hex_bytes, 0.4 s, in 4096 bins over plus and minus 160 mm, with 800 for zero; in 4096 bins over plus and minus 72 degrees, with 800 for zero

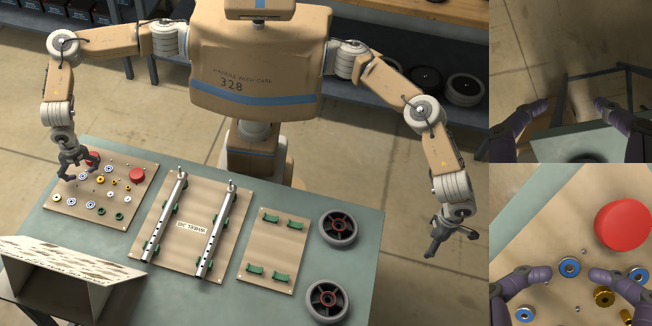R -526 1333 920, 0 100 0, 88 0 47, 39, tips 0 -28 130, 0 27 131. L 556 1263 638, 0 100 0, -46 0 -89, 56, tips 0 37 146, 0 -36 147. Base. Camera 1344, 1 81 59, 100 -1 0

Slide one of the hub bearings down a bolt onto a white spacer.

8037FD85D7FC8047FFB0C8008008008008008008008008008008008008D0800800800800800800800800800
